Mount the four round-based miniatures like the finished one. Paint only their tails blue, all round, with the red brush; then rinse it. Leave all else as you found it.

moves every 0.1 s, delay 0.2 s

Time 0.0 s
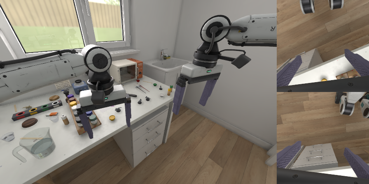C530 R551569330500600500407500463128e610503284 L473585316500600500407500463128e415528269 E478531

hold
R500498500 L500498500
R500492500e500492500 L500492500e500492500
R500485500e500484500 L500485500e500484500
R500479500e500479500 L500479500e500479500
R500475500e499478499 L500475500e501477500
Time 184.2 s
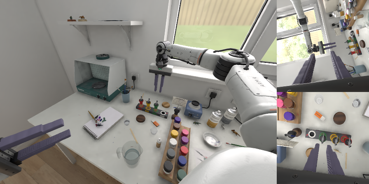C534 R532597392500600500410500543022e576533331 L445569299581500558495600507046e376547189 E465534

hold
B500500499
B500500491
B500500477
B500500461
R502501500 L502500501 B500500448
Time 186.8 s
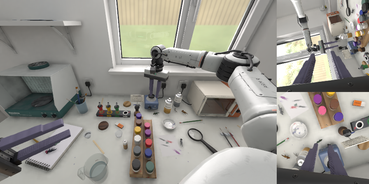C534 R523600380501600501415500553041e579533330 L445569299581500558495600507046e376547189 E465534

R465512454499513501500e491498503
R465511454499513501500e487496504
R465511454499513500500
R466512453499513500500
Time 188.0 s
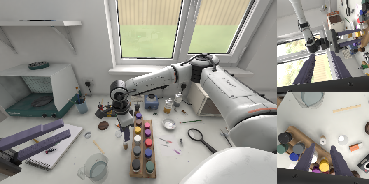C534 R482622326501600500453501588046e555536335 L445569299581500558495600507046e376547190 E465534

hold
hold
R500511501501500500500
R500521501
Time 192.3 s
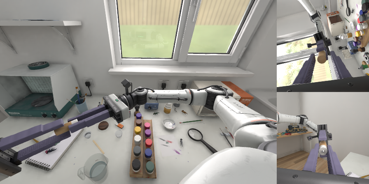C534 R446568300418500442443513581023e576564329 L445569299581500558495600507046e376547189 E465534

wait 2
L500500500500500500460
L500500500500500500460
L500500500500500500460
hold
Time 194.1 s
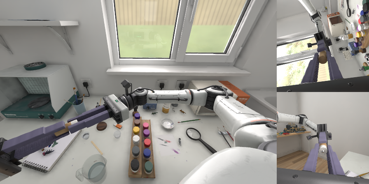C534 R446569300418500443443513581023e576564329 L445569299581500558495600508023e376547190 E465534

R501499500 B500500448
B500500441
B500500435
R500499500 B500500430
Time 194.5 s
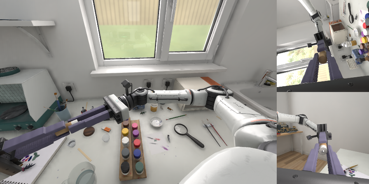C534 R447569300418500443443513581023e576564329 L445569299582499558495600508023e376547190 E465534

B500500426
R501499500 B500500423
B500500421
L500501500 B500500420
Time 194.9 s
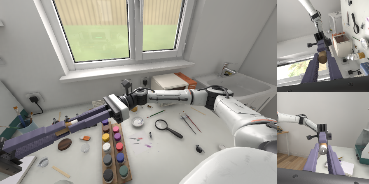C534 R447569300418500443443513581023e576564329 L445568299582499558495600508023e376547190 E465534

B500500421
B500500423
B500500426
B500500430
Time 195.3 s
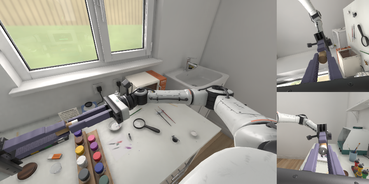C534 R447569300418500443443513581023e576564329 L446568299582499558495600508023e376547190 E465534

B500500435
B500500440
B500500447
B500500455
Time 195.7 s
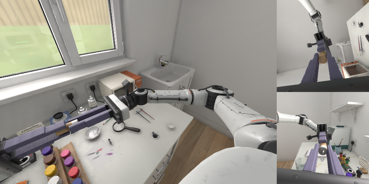C534 R447569300418500443443513581023e576564329 L446568299582499558495600508023e376547190 E465534

R499499499 B500500464
B500500472
L499501499 B500500481
B500500491
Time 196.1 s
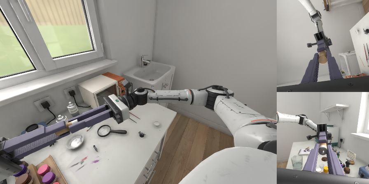C534 R447569300418500443443513581023e576564329 L446568299582499558495600508023e376547190 E465534

R499499499 L499501500
hold
L499501500
R500500500
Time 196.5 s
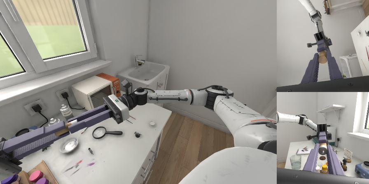C534 R446569300418500443443513581023e576564329 L445568299582499558495600508023e376547189 E465534

hold
hold
R500500500500500500529 L500500500500500500500
hold
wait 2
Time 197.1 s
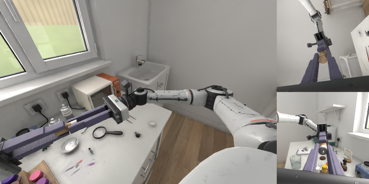C534 R446569300418500443443513581023e576564329 L445568299582499558495600508023e376547189 E465534

hold
hold
hold
R509500506
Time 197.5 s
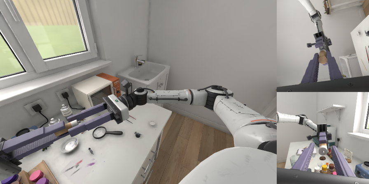C534 R446569300418500443443513581052e576564329 L445569299581500558495600508023e376547189 E465534

R523500516
R537505527503500498500
R544511533507500495500
R546521535513499489500
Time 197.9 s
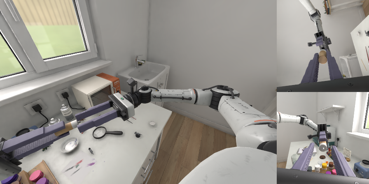C534 R453569305418501443443512581052e580564328 L445568299582500558495600508023e376547189 E465534

R544532536520498484500
R543539537525497480500
R543541538527495478500
R544541539527494477500e502482501
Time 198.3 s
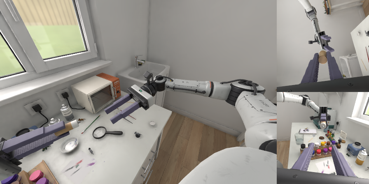C534 R473580320421529445444503583052e592556324 L445568299582500558495600508023e376547189 E465534

R544541540527494477500
R545540540526493476500
R546540540525492476500
R546539541524490475500
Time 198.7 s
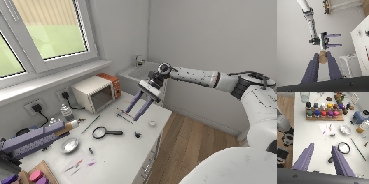C534 R493598338443572460436491576052e594549323 L445568299582500558495600508023e376547189 E465534

R547537542523490474500
R543538538521491476500
R538540533518491478500
R527541524513493483500
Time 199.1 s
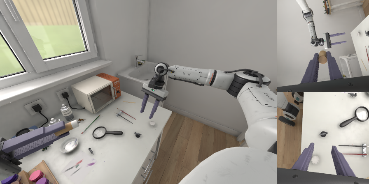C534 R513614356479597485423493563052e591547325 L445568299582500558495600508023e376547189 E465534

R514540514507496491500e492505504
R506529505503498496500
R502512502
hold
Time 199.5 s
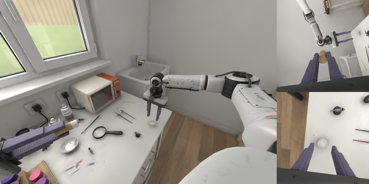C534 R523631364500600499417500556052e587549327 L445568299582500558495600508023e376547189 E465534

hold
R499503499
R499515499
R500528499501500500500
R500531500
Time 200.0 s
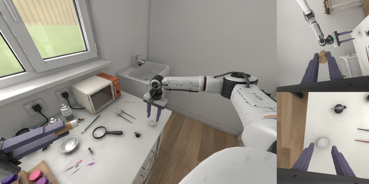C534 R523633364500600500417500556052e587550327 L445568299582500558495600508023e376547189 E465534

R500525500
R500514500
hold
hold
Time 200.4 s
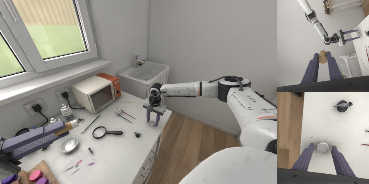C534 R523645364500600500417500556052e585554328 L445568299582500558495600508023e376547189 E465534

hold
R500500500500500500460
R500500500500500500460
R500500500500500500460
hold
R500500500500500500460
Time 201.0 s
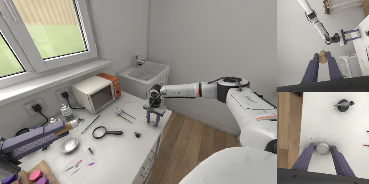C534 R523646364500600501417500556051e584554328 L445568299582500558495600508023e376547189 E465534

R500500500500500500490
R500500500500500500490
R500500500500500500490
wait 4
R500482500
R498463498499499501500
R490452492496498506500
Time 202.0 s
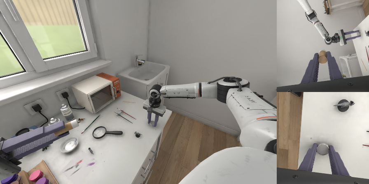C534 R523645364500600501417500556035e584554328 L445568299582500558495600508023e376547189 E465534

R481448484492496512500
R470451474487493519500
R462456466484490525500
R458459462484490528500
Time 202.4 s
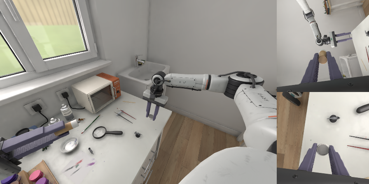C534 R517624359487599493415493552035e589549326 L445568299582500558495600508023e376547189 E465534

R457458462484490530500e508500495
R456456463485491532500e506501496
R457456464486492532500
R459456463487493532500
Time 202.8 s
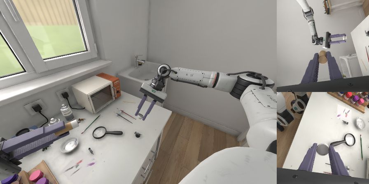C534 R499605343451580466416467543035e593549324 L445569299582500558495600508023e376548189 E465534

R459454464487494533500
R460453465488495533500
R461455466489497532500
R462462468490498528500
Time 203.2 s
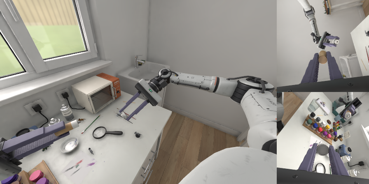C534 R481585327425541447435438544035e595552322 L445569299582500558495600508023e376547189 E465534

R462470469493499522500e484518506
R465481473496500514500
R471491477498500506500
R484497487499500502500
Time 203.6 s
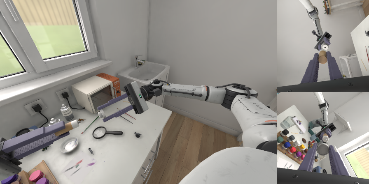C534 R464570312418504442460424551035e590560324 L445568299582500558495600508023e376547189 E465534

R495500496
hold
hold
R494500496
R488500492
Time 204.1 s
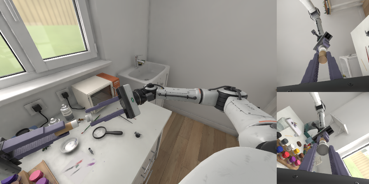C534 R458568308418500442463423552035e585563326 L445568299582500558495600508023e376547189 E465534

R488500491
R492500494498500498500 L500500500502500501500
R497500497487500491500 L500500500513500509500
R499500500474500482500 L500500500526500518500
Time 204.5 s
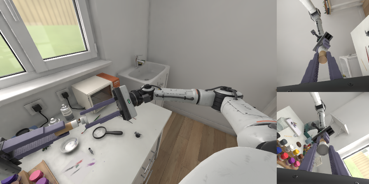C534 R454568305418501442463423552035e582564327 L445568299582500558495600508023e376547189 E465534

R499500500465500475500e499487504 L501499500535500525500
R499500500459500471500 L501500500541500529500
R500500500457500470500 L501500500543500531500
R500500500456500469500e497486504 L501500500544500531500
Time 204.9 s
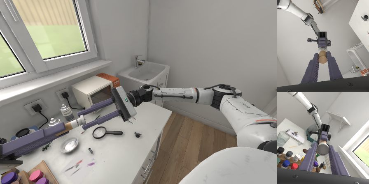C534 R453568305418501442448457573035e581561328 L445568299581500558472587540023e376551188 E465534

R499500500456500469500 L500500500544500530500
R499500500457500469500 L500499500544500530500
R499500500457500470500 L500499500544500531500
R500500500456500469500e497486503 L501500500544500531500
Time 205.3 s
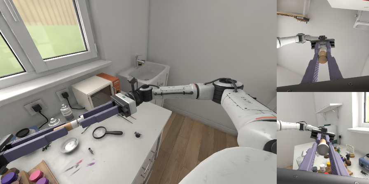C534 R453568305418501442446536576035e581556329 L445568299582500558444523579023e377557187 E465534

R500500500456500469500 L501500500544500530500
R499500499457500469500 L500500500544500530500
R499500499456500469500 L500500500543500531500e503510500
R500500499456500469500 L500500501543500531500
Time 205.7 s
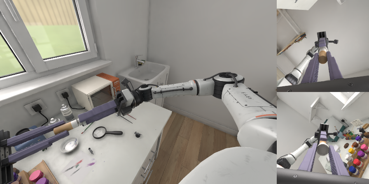C534 R453568305418500442479593531035e580550330 L445568299582500558452445568023e378563186 E465534

R500500499457500470500e497485502 L501500501544500530500
R500501499457500469500 L500500500544500530500
R500500499456500469500 L500500500544499531500
R500500499456500469500e495485501 L501500500544499531500
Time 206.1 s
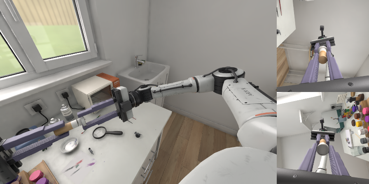C534 R453569305418500442524591465035e578545331 L445568299582500557490401514023e380569186 E465534

R500500500457500469500 L500500501544500530500e506514500
R499500500457500469500 L500500501544500530500
R500500500456500469500e495492501 L500500500544500531500
R500501499456500469500e500500500 L501501500544500531500
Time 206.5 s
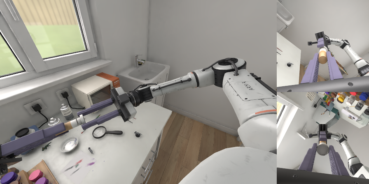C534 R453568305418500442555531422035e576538332 L445568299582500557535421450023e382575186 E465534

R500500500457500469500e500500500 L501500500544500531500
R500500500457500469500e500499500 L501500500543500530500
R500500500456500469500e500499500 L500500500543500530500
R500500500457501469500e502498499 L500500500543500530500
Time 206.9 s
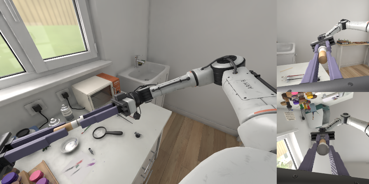C534 R453569304418500442551452429035e575537332 L445569299582500558557491419023e386582186 E465534

R499499500462500473500e499498500 L500499500539500527500
R499499500469500478500 L500500500531500522500
R500500500482500487500 L501500500518500513500
hold
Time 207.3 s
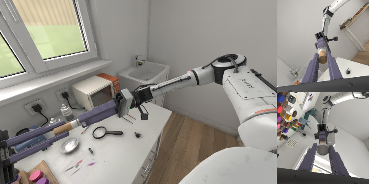C534 R453569304418500442516404477035e574535332 L445569299582500558545563437023e390589188 E465534

hold
hold
R499500500500501500513
hold
hold
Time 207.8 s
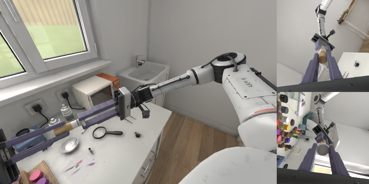C534 R453569304418500442505400492035e574534332 L445569299581500558537577448023e392591188 E465534

hold
hold
hold
R501500500507500505500 L499500500493500495500
R501500500521500514500 L500500500479500485500
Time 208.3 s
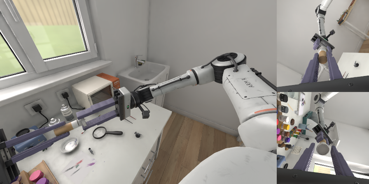C534 R453569304418500443505400492048e574534332 L445569299582500558537577448023e391591188 E465534

R500500500533500523500 L500500500467500477500
R500501500541499529500 L500500500459500471500
R500501501545500532500 L500499500455500468500
R500500501547500533500 L500500500453500467500
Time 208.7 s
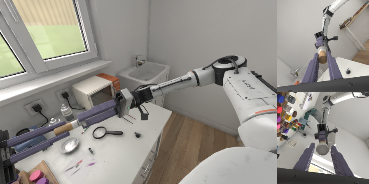C534 R453569304418500443524410465048e576538332 L445569299582500558550550429023e389588187 E465534

R500500500547500533500e504512499 L500500500453500467500e489481497
R499500500547500533500 L499500500453500467500
R499500500547500533500 L499500500453500467500
R500500501546500533500 L500500500454500467500
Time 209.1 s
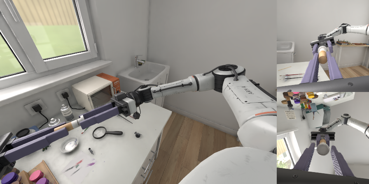C534 R453569304418500442556474421048e578544331 L445569299582500558554466423023e385580186 E465534

R500500501546500533500 L501500500454500467500
R500500500547500533500e503510498 L500499500453500467500
R500500500547500533500 L500499499453500467500
R500499500546500533500 L500500500453500468500
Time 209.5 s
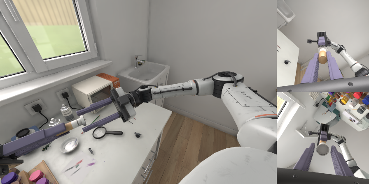C534 R453569305418500442547557433048e579551330 L445569299582499558519406471023e381573186 E465534

R500500500546500533500 L500500500453501467500e494482502
R500499500547500533500 L499500500454500467500
R500499499547500533500 L499500500454500468500
R500499499546500533500 L501500500453501467500
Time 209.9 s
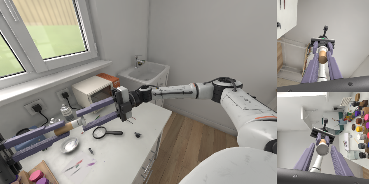C534 R453569305418500442505600493048e580556329 L445568299582499557471414541023e379566186 E465534

R500500500543500531500e500511497 L500500501456500469500
R500500500538500526500 L500500500462500474500
R500499500526500518500 L500500499474500482500
R500500500511500509500 L500500500488500492500
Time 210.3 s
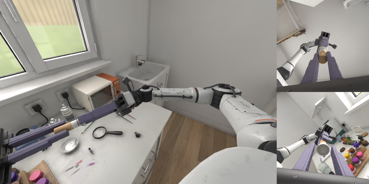C534 R453569305418500442460572557048e581562328 L445569299582499558443481580023e377560187 E465534

L500500500
R500500500500500500500
hold
hold
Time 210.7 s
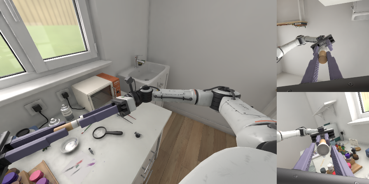C534 R453569305418500443450548572048e581565327 L445569299582500558443510581023e377558187 E465534

R500500500500500500460
R500500500500500500460
R500500500500500500460
R500500500500500500460
hold
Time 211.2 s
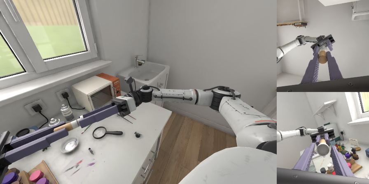C534 R453569305418500442450548572040e581564327 L445569299582500558443510581023e377558187 E465534

hold
R500499500492500494500 L500500500508500505500
R500500500479500485500 L500500500521500514500
R500500500467500477500 L500500500533500523500
R500500500458500471500 L500500500541500529500
